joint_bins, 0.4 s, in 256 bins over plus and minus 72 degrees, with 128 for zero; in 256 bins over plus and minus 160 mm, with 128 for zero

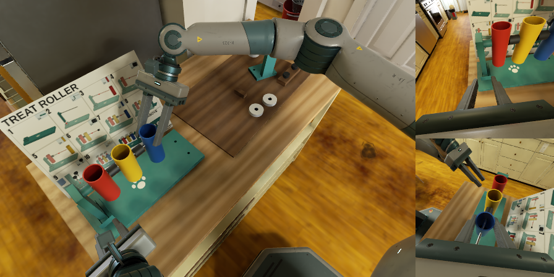R joints 95 11 -94 57 -49 70 -64, 722 89 1067, -15 63 -77, 97 23 0, 48. L joints 27 39 -16 133 -151 97 36, 627 315 988, 74 -1 -67, -1 -100 0, 40. Torso joints 717. Base. Camera 358 244 1623, 37 -40 -84, -73 -68 0

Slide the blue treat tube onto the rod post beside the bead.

128 127 128 127 128 128 128 76 128 128 128 128 128 128 128 79 128 128 128 128
